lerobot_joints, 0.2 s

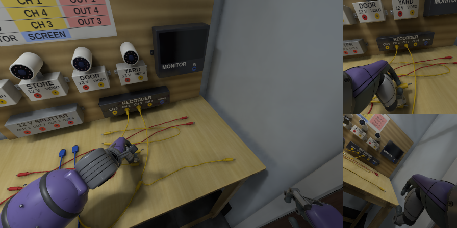R joints -31 6 34 142 80 -26 -51, 287 -300 81, 57 5 -82, 82 7 57, 18, tips 17 24 106, 17 70 108, 6 43 75, -10 40 66. L joints 41 40 -39 125 6 -75 92, 479 136 32, 23 -39 -89, -86 -52 1, 1, tips 18 -33 106, 19 -54 108, 7 -45 63, -10 -42 56. Torso joints 408. Base. Head 0 43. Camera 177 0 514, 74 0 -68, 0 -100 0
{"right_j1.pos": -30.9, "right_j2.pos": 6.2, "right_j3.pos": 34.4, "right_j4.pos": 141.8, "right_j5.pos": 80.1, "right_j6.pos": -26.4, "right_j7.pos": -51.3, "right_grip.pos": 18, "right_thumb_x.pos": 16.6, "right_thumb_y.pos": 24.2, "right_thumb_z.pos": 106.4, "right_index_x.pos": 16.8, "right_index_y.pos": 70.2, "right_index_z.pos": 107.8, "right_middle_x.pos": 6.1, "right_middle_y.pos": 43.3, "right_middle_z.pos": 74.6, "right_ring_x.pos": -10.2, "right_ring_y.pos": 40.2, "right_ring_z.pos": 66.0, "left_j1.pos": 40.6, "left_j2.pos": 40.5, "left_j3.pos": -38.6, "left_j4.pos": 125.0, "left_j5.pos": 6.2, "left_j6.pos": -75.5, "left_j7.pos": 92.1, "left_grip.pos": 2, "left_thumb_x.pos": 18.0, "left_thumb_y.pos": -33.1, "left_thumb_z.pos": 106.2, "left_index_x.pos": 18.9, "left_index_y.pos": -54.3, "left_index_z.pos": 108.0, "left_middle_x.pos": 6.7, "left_middle_y.pos": -44.9, "left_middle_z.pos": 62.7, "left_ring_x.pos": -9.8, "left_ring_y.pos": -42.1, "left_ring_z.pos": 56.0, "t1.pos": 407.7, "forward.pos": 0.0, "left.pos": 0.0, "turn_left.pos": 0.0, "pan.pos": -0.1, "tilt.pos": 42.5}

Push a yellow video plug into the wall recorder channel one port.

{"right_j1.pos": -30.9, "right_j2.pos": 6.2, "right_j3.pos": 34.3, "right_j4.pos": 141.7, "right_j5.pos": 80.1, "right_j6.pos": -26.3, "right_j7.pos": -51.4, "right_grip.pos": 18, "right_thumb_x.pos": 16.6, "right_thumb_y.pos": 23.3, "right_thumb_z.pos": 105.7, "right_index_x.pos": 16.2, "right_index_y.pos": 70.3, "right_index_z.pos": 107.8, "right_middle_x.pos": 6.0, "right_middle_y.pos": 43.9, "right_middle_z.pos": 74.5, "right_ring_x.pos": -10.2, "right_ring_y.pos": 39.5, "right_ring_z.pos": 66.1, "left_j1.pos": 40.8, "left_j2.pos": 40.5, "left_j3.pos": -38.4, "left_j4.pos": 125.3, "left_j5.pos": 6.6, "left_j6.pos": -75.9, "left_j7.pos": 91.9, "left_grip.pos": 0, "left_thumb_x.pos": 17.5, "left_thumb_y.pos": -34.7, "left_thumb_z.pos": 104.4, "left_index_x.pos": 19.6, "left_index_y.pos": -48.5, "left_index_z.pos": 104.4, "left_middle_x.pos": 6.8, "left_middle_y.pos": -45.2, "left_middle_z.pos": 62.7, "left_ring_x.pos": -9.8, "left_ring_y.pos": -42.3, "left_ring_z.pos": 55.7, "t1.pos": 408.1, "forward.pos": 0.1, "left.pos": -0.1, "turn_left.pos": 0.0, "pan.pos": 0.0, "tilt.pos": 42.5}
